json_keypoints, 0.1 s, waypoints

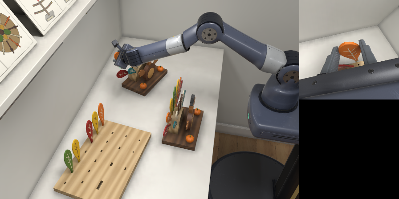R 819 -106 222, 59 -64 -50, -27 -74 62, 43. Base. Camera 380 1087 1096, 17 -72 -68, -97 -22 0
{"arm": {"points": [748.9, -30.1, 282.4, 827.6, -83.3, 202.6, 810.9, -129.5, 241.6]}, "base": [0.0, 0.0, 0.000]}

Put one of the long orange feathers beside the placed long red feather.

{"arm": {"points": [743.1, -36.8, 270.3, 820.4, -93.0, 193.4, 806.6, -131.5, 225.0]}, "base": [0.0, -0.5, 0.000]}
